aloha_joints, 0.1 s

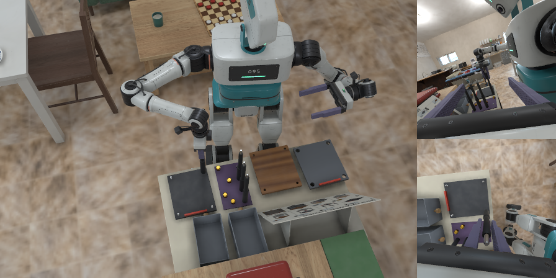R joints 97 57 -90 120 -83 94 158, 385 -229 189, 0 0 -100, -100 6 0, 27. L joints -15 31 48 132 -46 92 -57, 264 216 334, 20 -98 -7, -96 -18 -19, 128. Torso joints 339. Base. Camera 1310 -186 1819, -52 -1 -85, 4 100 -3
[-0.268, 0.547, 0.841, 2.306, -0.802, 1.600, -0.990, 1.00, 1.697, 0.987, -1.565, 2.100, -1.455, 1.635, 2.751, 0.21, 0.339, 0.000, 0.000, 0.000]

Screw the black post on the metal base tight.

[-0.266, 0.550, 0.842, 2.307, -0.800, 1.598, -0.987, 1.00, 1.700, 0.987, -1.565, 2.101, -1.453, 1.636, 2.347, 0.21, 0.338, 0.000, 0.000, 0.000]
